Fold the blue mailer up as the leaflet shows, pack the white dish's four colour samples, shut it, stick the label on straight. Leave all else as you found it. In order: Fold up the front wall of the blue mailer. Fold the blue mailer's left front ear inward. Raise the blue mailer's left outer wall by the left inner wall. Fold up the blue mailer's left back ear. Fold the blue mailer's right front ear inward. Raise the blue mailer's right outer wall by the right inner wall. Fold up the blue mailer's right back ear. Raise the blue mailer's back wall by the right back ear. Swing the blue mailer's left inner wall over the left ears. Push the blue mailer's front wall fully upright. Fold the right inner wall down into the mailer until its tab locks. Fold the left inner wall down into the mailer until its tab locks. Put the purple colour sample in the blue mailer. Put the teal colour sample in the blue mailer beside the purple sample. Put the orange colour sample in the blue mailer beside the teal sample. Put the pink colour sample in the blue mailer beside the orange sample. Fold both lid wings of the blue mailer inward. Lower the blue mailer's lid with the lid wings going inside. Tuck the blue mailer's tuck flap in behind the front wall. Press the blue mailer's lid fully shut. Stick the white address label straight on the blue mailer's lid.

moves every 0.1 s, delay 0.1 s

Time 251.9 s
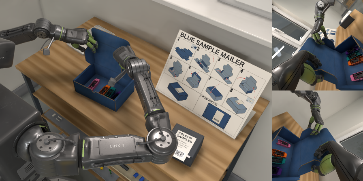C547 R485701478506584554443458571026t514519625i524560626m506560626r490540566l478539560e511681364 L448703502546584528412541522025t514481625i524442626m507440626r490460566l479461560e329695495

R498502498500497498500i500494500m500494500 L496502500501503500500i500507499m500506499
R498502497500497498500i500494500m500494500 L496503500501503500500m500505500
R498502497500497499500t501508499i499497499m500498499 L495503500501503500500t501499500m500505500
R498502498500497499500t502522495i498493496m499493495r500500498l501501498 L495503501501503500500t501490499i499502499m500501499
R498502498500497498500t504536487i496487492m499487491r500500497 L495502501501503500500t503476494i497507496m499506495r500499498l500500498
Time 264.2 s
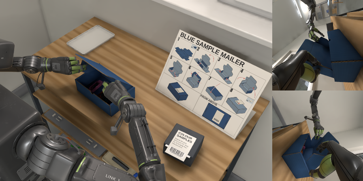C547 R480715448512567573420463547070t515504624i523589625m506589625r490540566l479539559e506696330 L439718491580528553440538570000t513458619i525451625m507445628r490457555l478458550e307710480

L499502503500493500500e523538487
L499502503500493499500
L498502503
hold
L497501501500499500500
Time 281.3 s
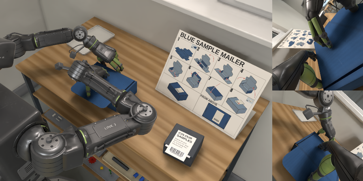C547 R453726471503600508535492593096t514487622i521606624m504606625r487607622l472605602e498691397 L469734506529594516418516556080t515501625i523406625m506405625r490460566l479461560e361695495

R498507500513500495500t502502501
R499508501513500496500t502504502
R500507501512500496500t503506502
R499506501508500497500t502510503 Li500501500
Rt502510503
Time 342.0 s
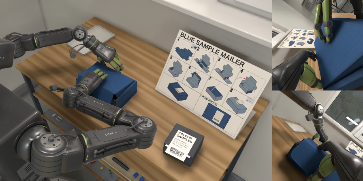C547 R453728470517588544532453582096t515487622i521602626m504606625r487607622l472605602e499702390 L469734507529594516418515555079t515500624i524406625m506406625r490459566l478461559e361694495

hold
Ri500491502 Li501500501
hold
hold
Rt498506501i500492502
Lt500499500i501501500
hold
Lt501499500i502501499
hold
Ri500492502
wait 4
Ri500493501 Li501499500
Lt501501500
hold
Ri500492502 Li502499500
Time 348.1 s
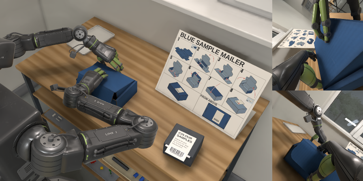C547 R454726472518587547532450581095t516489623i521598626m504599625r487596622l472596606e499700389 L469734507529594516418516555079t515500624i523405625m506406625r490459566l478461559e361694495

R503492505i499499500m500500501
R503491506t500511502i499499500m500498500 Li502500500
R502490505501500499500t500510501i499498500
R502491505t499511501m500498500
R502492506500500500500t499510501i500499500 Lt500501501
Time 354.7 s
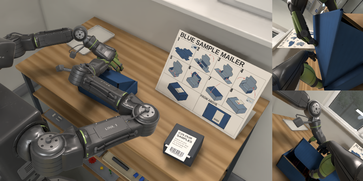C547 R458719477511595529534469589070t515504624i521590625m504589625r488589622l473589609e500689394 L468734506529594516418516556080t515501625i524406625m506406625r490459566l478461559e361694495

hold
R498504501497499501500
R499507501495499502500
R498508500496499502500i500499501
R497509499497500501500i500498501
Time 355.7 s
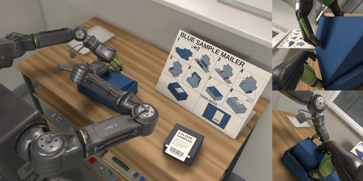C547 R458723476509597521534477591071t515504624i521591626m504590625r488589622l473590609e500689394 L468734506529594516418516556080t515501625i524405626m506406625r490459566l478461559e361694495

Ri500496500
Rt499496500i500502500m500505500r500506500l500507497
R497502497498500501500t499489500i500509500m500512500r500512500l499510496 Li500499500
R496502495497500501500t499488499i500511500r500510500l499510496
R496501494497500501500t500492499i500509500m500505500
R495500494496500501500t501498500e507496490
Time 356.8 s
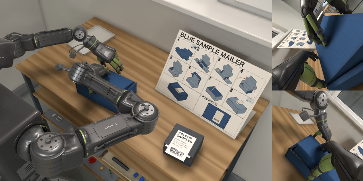C547 R455724471504599512535487593093t515493624i521601626m504601625r488601622l472600605e500687395 L468734506529594516418516556080t515501625i524406625m506406625r490459566l478461559e361695495

R495507494496500501500i500502498
R495505496497500501500i500502498
Ri500503497
Ri500505496m500497500
R498502500m501496500
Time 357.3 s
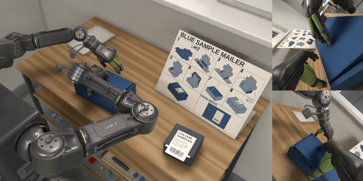C547 R454725469503600508535491593093t515494624i521602625m504602625r488601622l472600605e500688395 L468734506529594516418516556080t515501625i524406625m506406625r490459566l478461559e361695495

Ri501500500
R498504500i500497503m501495501
R499506499498499501500i500496503
R499507499497498501500
R499508499m500495501
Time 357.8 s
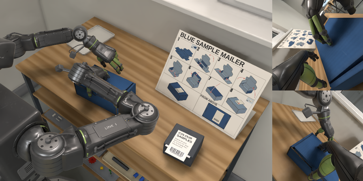C547 R454726469503600507535492594093t515494624i521602625m505602625r488601622l472600605e500688395 L468734506529594516418516556080t515501625i524406625m506406625r490459566l478461559e361695495

R499509499497499501500i500499500
R499508499m500494501
R499506498498499500500
Rm499494502
hold
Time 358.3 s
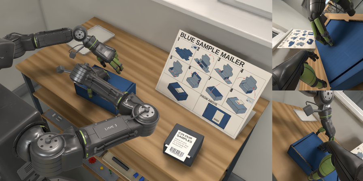C547 R455728469503600506533493594092t515494624i521600625m505601625r488601622l472600605e500689394 L468734506529594516418516556080t515501625i524406625m506406625r490459566l478461559e361695495

hold
R498501500
R498495500
R500487501
R501479501m500499500
R501476501m500504499
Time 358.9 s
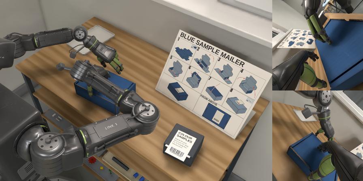C547 R455724469502600505533495594089t515494624i521600625m504596626r488601622l472600605e500687394 L469734506529594516418516556080t515501625i524406625m506406625r490459566l478461559e361695495

R501477501
R500487500
hold
R498500500
hold
hold
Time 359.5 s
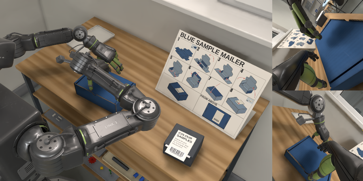C547 R456716469502600505533495594092t515493624i521600625m504600625r488601622l472600605e501682394 L468734506529594516418516556080t515501625i524406625m506406625r490459566l478461559e361695495

hold
Rm500501500
Rt500499500i501502500m501502500r500493500l500499501
Rt500497500i502504500m501503500r500464493l502480505
Rt500495499i502504499m502505500r501444471l506451495
Ri502503499m502505500r502454452l507442468
Rr501477454l504464452
Rr500495476l501489464
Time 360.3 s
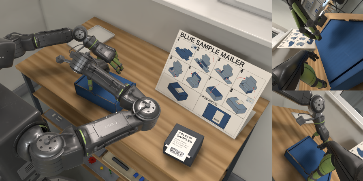C547 R456716469502600505533495594096t515489623i523603625m506605626r489545593l478549598e501682395 L468734506529594516418516556080t515501625i524406625m506406625r490459566l478461559e361695495

Rr501499491l500501487
Rl501500498
R508500496t500511502i500488501m500488500r501500498l501501497 L497490499499499502500t500490500i500512500m500512500
R526499488e520502463 L497472498497498505500e526478498
R539498481t500513501i500489500m500489500e524501450 L499460491495498508500t500491500i500511500m500512500
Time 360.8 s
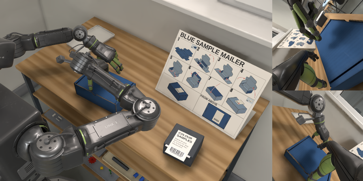C547 R458716469502600505533495594096t515491624i524601626m506604626r490540567l479538562e501682393 L468733506528595515418515555075t515499625i524409626m506409625r490459566l478461559e361694495

R543498477502501499500t500509499i500492499m500489499l500500499 L502463482493497512500t500491500i500512500m500512500
R540499475505501498500t500508499i500491499m500488499 L505474473491496514500t500491500i500512500m500512500
R538499473508502496500t500510500i500489500m500488500 L507484467491496515500t500492500i500507500m500505500
R536499471511503494500t500512500i500488500m500488500 L505493472493497511500t500491500i500505500m500504500
R535499468512503494500t500511500i500488500m500488500 L501497485496498505500t500497499i500504499m500503499
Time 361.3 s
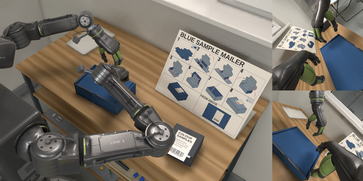C547 R480715457505599512534487593060t515508624i524583625m506583625r490540566l479539560e511683367 L470717496506600503413503549041t515484625i524428626m506428625r490459566l478461559e371680494

R532500466513502494500t500510500i500488500m500488500 Lt501483496i499512498m500512497r500500498l501500498
R531501464513503494500t500510500i500495500m500490500 L496500500500500500500t500494499i500503500m500502500r500501500l501500500
R529502461513503494500t500510500i500495500m500496500 L497501500t501483496i499506498m500506498r500500498l500500498
R526502459513503494500t500501500 Lt499505502i501494501m500495502r500500501l500500501
R524503457513503494500t501509498i499491499m500494499r500501498l500500498
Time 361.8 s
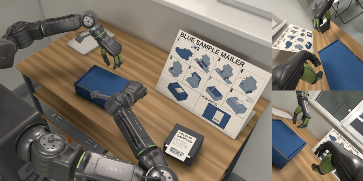C547 R499715439517592535536461585028t515525625i524568625m506567625r490540566l479539560e508684330 L471716492501600500412501548019t516469623i523436624m506435624r490460565l479461559e373679494

R521504456512503494500t500505499i500498500m500498500r500501499l500500499 Lt499509502r500500502
R517505457512503494500t501514496i499495498m500494498r500501498l500500498 Lm500498500
R513504460511503494500t500498501i500503501m500502501r500500501l500500501e469482460
R511505461510502495500i500503501e469494467
R509504461510502495500e469500471
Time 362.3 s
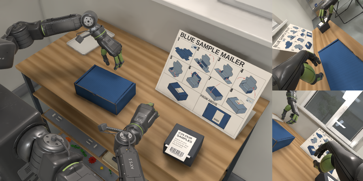C547 R510716416530579553535439571012t516535622i523562624m506562624r490541565l478539558e490672299 L471716492501600500412501548030t515475624i524431625m506431625r490460566l479461559e374679493

R507505459510502495500e466508471
R506505462510502495500e466521474
R507506465509502496500
R507507468508502496500
R511509465510502495500e490507495 Le522500490
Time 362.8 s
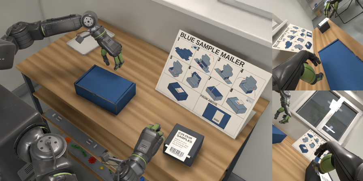C547 R516718394540564566531423556022t515529624i523565626m506565625r490540566l478539559e463679280 L471716492501600500412501548030t515475624i524431625m506431625r490460566l479461559e374679493

R513513462512502495500e514483506
R509513469510500496500e527478512
R505509483e529487514
R503506494502500499500e529495515
R503505496502500499500e530496516
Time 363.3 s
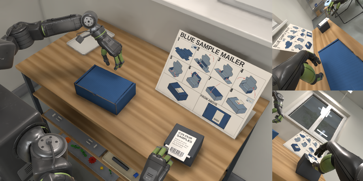C547 R523723380545551573527414543022t515529624i523565626m506565625r490540566l478539559e466671282 L471716492501600500412501548030t515475624i524431625m506431625r490460566l479461559e374679493

R503506495e531494518
R503506495501500499500e531493519
R503506495e531495521
R503506495501501500500e533494524
R504506494501501500500e535493528
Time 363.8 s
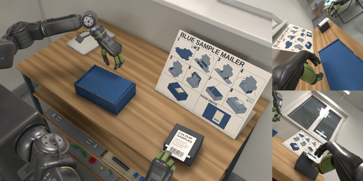C547 R525726377546549574526413542022t515529624i523565626m506565625r490540566l478539559e474665287 L471717492501600500412501548030t515475624i524431625m506431625r490460566l479461559e374679493

R503507495501500499500e536495531
R500506497501500500500e528501525
R498504499501500500500e516507513
hold
hold
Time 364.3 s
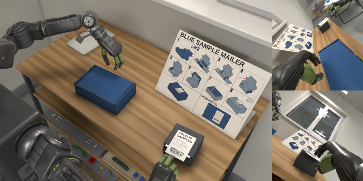C547 R527728376547547575526412540022t515529624i523565626m506565625r490540566l478539559e486660297 L471717492501600500412501548030t515475624i524431625m506431625r490460566l479461559e374679493

hold
hold
R502499506
R507498512
R508499514
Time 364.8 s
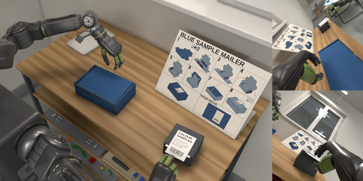C547 R528728376547548574526412540022t515529624i523565626m506565625r490540566l478539559e486660297 L471716492501600500412501548030t515475624i524431625m506431625r490460566l479461559e374679493

R506501513
R505501513
R504500512
R502500507
hold
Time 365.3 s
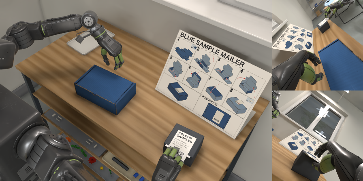C547 R533728384547547575526412540022t515529624i523565626m506565625r490540566l478539559e488664298 L471716492501600500412501548030t515475624i524431625m506431625r490460566l479461559e374679493

hold
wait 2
Rt500506500i500494500m500495500
hold
Rt500506500i500494500m500494500
Rt500505500i500494500m500494500
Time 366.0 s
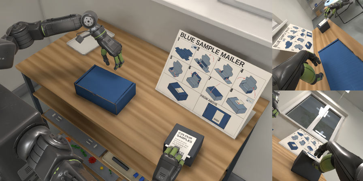C547 R533728384547548574526412540012t515534625i523560626m506561626r490540566l478539559e488664298 L471716492501600500412501548030t515475624i524431625m506431625r490460566l479461559e374679493

Rt500504500i500494500m500494500
Rt500505500i500493500m500494500
Rt499505500i500494500m500494500
Rt499505500
R498501500t500505498i499496498m500498498
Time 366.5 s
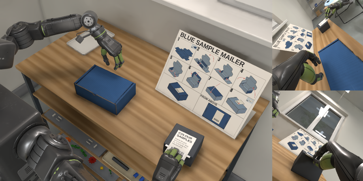C547 R533728384547547574526412540000t515538625i524553627m506554626r490540566l478539559e488664298 L471716492501600500412501548030t515475624i524431625m506431625r490460566l479461559e374679493

Rt501511495i499495497m500496496r500500497l501500498
Rt502516493i498493497m499494496
Rm499495498r500500497l501501497
Ri499495497m499496498r500500497
Rl500500498
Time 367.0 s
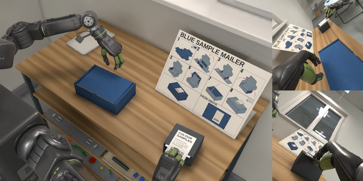C547 R533728384547547575526412540000t515539624i523550626m506551624r490540563l479539557e488664298 L471716492501600500412501548030t515475624i524431625m506431625r490460566l479461559e374679493

Rr500500497l500500498
hold
Rt502515495r500500497l500501498
hold
Ri498495497r500501498l500501498
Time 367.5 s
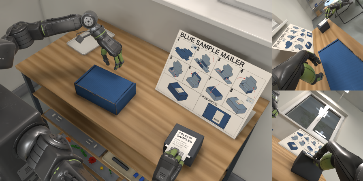C547 R533728384547547575526412539000t515539624i524550626m506551624r490540559l479540554e488664298 L471716492501600500412501548030t515475624i524431625m506431625r490460566l479461559e374679493

hold
hold
R498495500t502515494m500497499r499501499l500501498
R499489501
R500483503
R501479504t502514495i499494497r500501499
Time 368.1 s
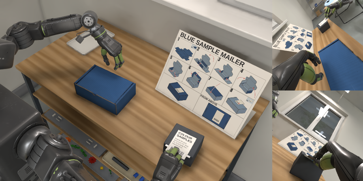C547 R533726385547548575526412540000t515540624i523550626m506551624r490542557l478542551e487663297 L471717492501600500412501548030t515475624i524431625m506431625r490460566l479461559e374679493

R502475505
R503473507e495502494
R502473508t502511496i499497498e490512487
R502474509500501499500t502509497i499499499m500497499e490521486
R502475511t502510497e496522492
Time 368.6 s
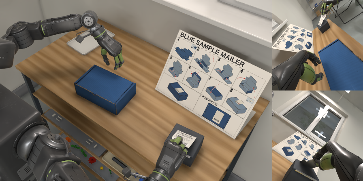C547 R536711388547548574526412540000t515540624i524549625m506552625r490543556l478542550e478661290 L471716492501600500412501548030t515475624i524431625m506431625r490460566l479461559e374679493

R500476515500500500500t503510497e504516499
R495482524e516514509
R487492533
R481499539
R480501539
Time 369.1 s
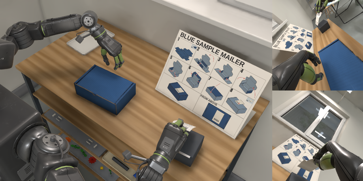C547 R534703399547548574526412540000t515540624i523549625m506552625r490543556l478542550e479665290 L471716492501600500412501548030t515475624i524431625m506431625r490460566l479461559e374679493

R479501539
R478501538500501499500
R476501537
R475501537
R475501537
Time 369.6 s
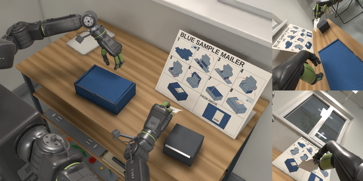C547 R525703419547548574526412540000t515540624i523549625m506552625r490543556l478542550e493674302 L471716492501600500412501548030t515475624i524431625m506431625r490460566l479461559e374679493

R474501536
R472500535501500500500
R471500534501501500500
R470501532e515519544
R467501531e512516545
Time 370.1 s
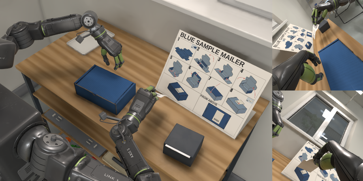C547 R512704438548548574527412540000t515540624i523549625m506552625r490543556l478542550e505686322 L471716492501600500412501548030t515475624i524431625m506431625r490460566l479461559e374679493

R465501529
R463502526
R461502524
R460502522
R459502522e495515540
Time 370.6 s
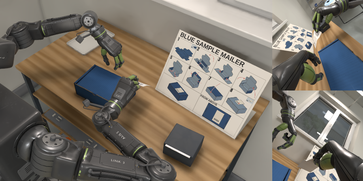C547 R495705453548548573527412540000t515540624i523549625m506552625r490543556l478542550e509697348 L471716492501600500412501548030t515475624i524431625m506431625r490460566l479461559e374679493

R459503522501501500500e492515541
R459504521t504510497m500496498e489515538
R459506520e486516534
R462507517e487513527
R467507514e488510520
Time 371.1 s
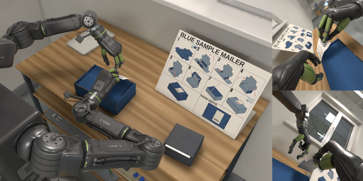C547 R475707465549548573527412539000t515540624i523549625m506552625r490543556l478542550e503707375 L471717492501600500412501548030t515475624i524431625m506431625r490460566l479461559e374679493

R476506510
R487503504
hold
hold
hold
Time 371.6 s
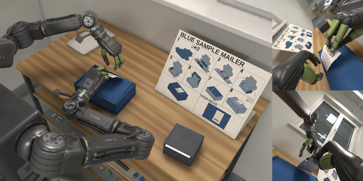C547 R465709469549548573527412539000t515540624i523549625m506552625r490543556l478542550e497711385 L471716492501600500412501548030t515475624i524431625m506431625r490460566l479461559e374679493

hold
R496507500 L508507493
R495513498 L518513488500501499500
R494515495 L514511489
R494514493 L503504495
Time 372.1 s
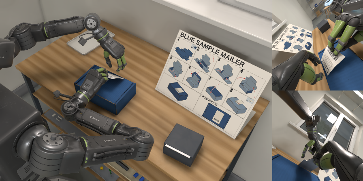C547 R465712469548548573527412540000t515540624i523550625m506552625r490543556l478542550e496713384 L475719490501600500413501549030t515475624i524431625m506431625r490460566l479461559e378680492

R492514493
R491513493t504511496 L496500499
R492513492e506501486
R493513493e506500487
R496509496
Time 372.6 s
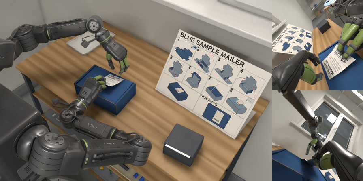C547 R462719465548548573527412539000t515540624i523550625m506552625r490543556l478542550e495717382 L477720489501600500413501549030t515475624i524431625m506431625r490460566l479461559e379681491

hold
L497500499500500500500
R497500500
hold
hold
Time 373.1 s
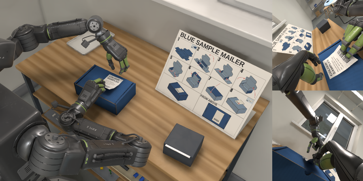C547 R462721464549548573527412539000t515540624i523550625m506552625r490543556l478542550e494718381 L477720489501600500413501549030t515475624i524431625m506431625r490460566l479461559e379680491

hold
R498500500
hold
hold
R496500501500501499500
R494500501500502500500
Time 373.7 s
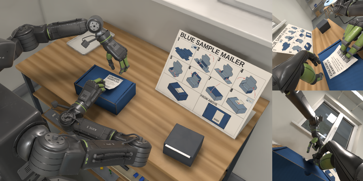C547 R462721464548548573527412539000t515540624i523550625m506552625r490543556l478542550e494718381 L477720489501600500413501549030t515475624i524431625m506431625r490460566l479461559e379680491

R493500502500503500500
R493500502500504500500
hold
hold
hold
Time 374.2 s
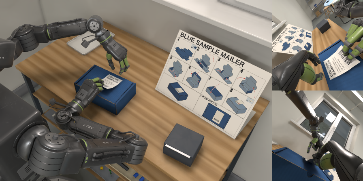C547 R460721465552548571529412538000t515540624i524550625m506552625r490543556l478542550e491720385 L477720489501600500413501549030t515475624i524431625m506431625r490460566l479461559e379680491

hold
hold
R497501500 L491507490
L486513482e505507497
L486515482e505507497
L489512486e509505496
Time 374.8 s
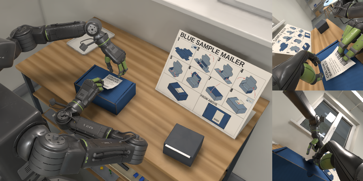C547 R460721465552548571529412538000t515540624i524550625m506552625r490543556l478542550e491720385 L474723485501600500413501549030t515475624i524431625m506431625r490460566l479461559e376682492

L492511491
L496507496
L497507498
L497507498
L497507499
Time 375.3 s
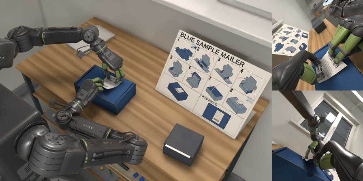C547 R460721465552548571529412538000t515540624i524550625m506552625r490543556l478542550e491720385 L472727481501600500413501549030t515476624i524431625m506431625r490460566l479461559e373683493

hold
hold
Rt502505499i500499500m500498499
Rt499500500i500501500m500499500 Lt501500500
Rt500498500i500502501m500502500 Li499499500
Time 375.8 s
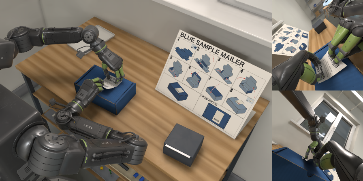C547 R460721465552548571529412538000t515540624i524550626m506552625r490543556l478542550e491720385 L472727481502600500413501549030t514476624i524431625m506431625r490460566l479461559e373684493

Rt500496500i500504501m500505500 Lm501499501
Rt501490500i500514501m500510500r500499502l500499501 Lt502500501
Rt501489500i500516501r500497503l501498505
Rt501490500i500510499r500498506l500498504
Rt501493500i500503499m500502500r500499504l501498504 Li501500500
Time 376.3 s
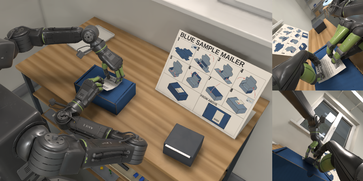C547 R460721465552548571529412538018t515529624i523563627m506562625r490540559l478540553e491720385 L472727481501600500413501549030t515476625i523430625m507431625r490460566l479461559e373684493

Rt501496499l500499504
Rt501499500r500500502l501500504
Rt501501500i500499500r500500502
Rt501502500r500500502
Rt501503500r500500502l500500501 Lm499499501
